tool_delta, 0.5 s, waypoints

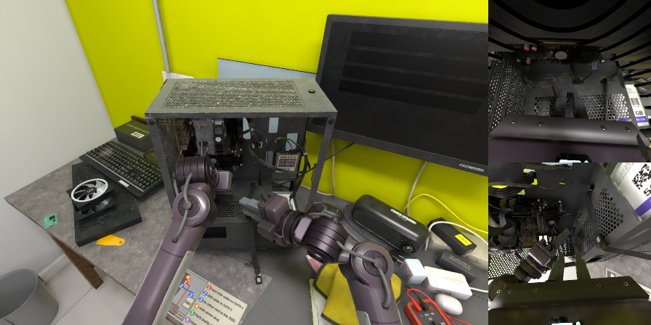R 6 448 399, -69 29 66, 28 95 -13, 20. L -78 476 505, 10 76 64, 99 -4 -11, 12. Base. Head 0 38. Camera 680, 0 61 79, 100 0 0

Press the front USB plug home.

R501503481500504492500 L509492501503513498488 B500500500
